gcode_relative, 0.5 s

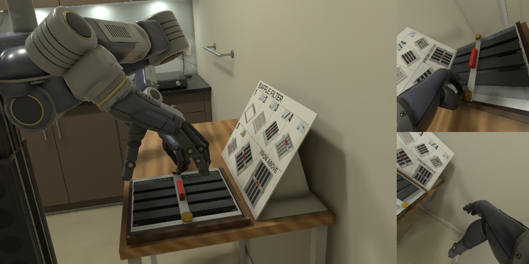R 331 -474 1135, 0 0 -100, 100 0 0, 96, tips 15 -12 123, 21 106 124, 4 106 125, -13 107 122, -28 104 102. L 384 -12 908, 5 -5 -100, -56 82 -7, 0, tips 5 -53 115, 23 -60 124, 7 -57 124, -10 -43 56, -22 -42 51. Base. Camera 318 -967 1370, 14 93 -34, 98 -17 -7

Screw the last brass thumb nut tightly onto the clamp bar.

T1 G91 G1 X-0.7 Y1.1 Z0.7
T2 G91 G1 X-1.0 Y0.0 Z1.5 A-0.1 B0.2 C17.1 S34.7
T2 M100 (thumb) -3.8 40.9 10.6
T2 M100 (index) 2.6 -26.4 5.6
T2 M100 (middle) 1.1 -26.9 6.9
T2 M100 (ring) 0.5 2.5 10.1
T2 M100 (little) 0.6 3.1 8.5
